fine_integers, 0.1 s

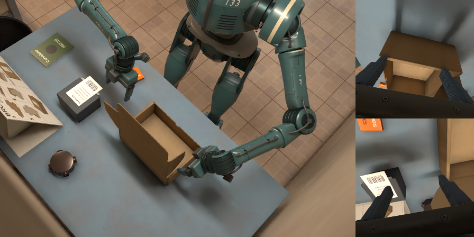R 441 -151 175, 21 -6 -98, 19 98 -2, 87. L 488 200 106, -10 -47 -88, 98 -20 0, 100. Base. Camera 965 318 1359, -42 -18 -89, -55 83 9
44139,-15103,17549,2829,29142,-561,8684,48765,19983,10576,21493,17508,-5567,9993,0,0,0

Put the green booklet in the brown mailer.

42283,-20872,19159,2724,29587,-605,10984,48855,19773,8881,21500,17579,-5441,9993,1,15,4
